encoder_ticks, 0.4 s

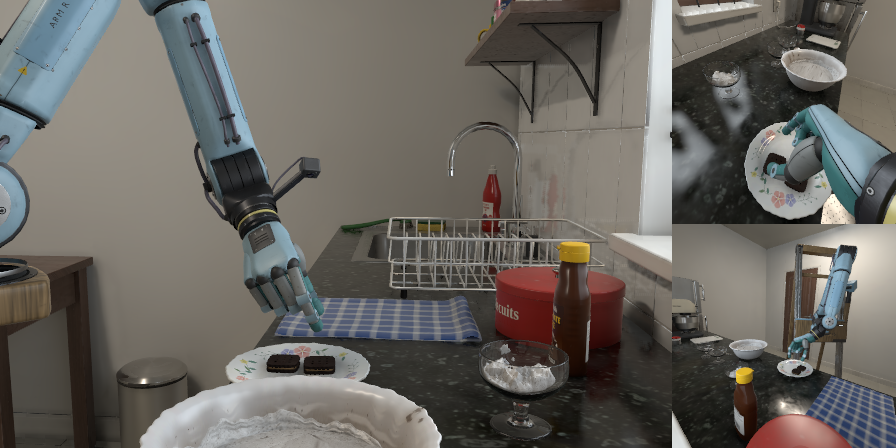R joints -1 25 -23 140 95 -35 19, 565 -336 86, 38 -30 -87, -62 -78 0, 34, tips 15 13 124, 15 80 125, 6 44 74, -10 40 66, -21 39 60. Torso joints 657. Camera 73 -988 316, 62 77 -13, 78 -63 0
2041,2334,1790,3646,3129,1651,2268,34,15,13,124,15,80,125,6,44,74,-10,40,66,-21,39,60,657

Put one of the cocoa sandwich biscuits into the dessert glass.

2041,2358,1792,3648,3103,1660,2308,34,15,13,124,15,80,125,6,44,74,-10,39,66,-21,39,60,657
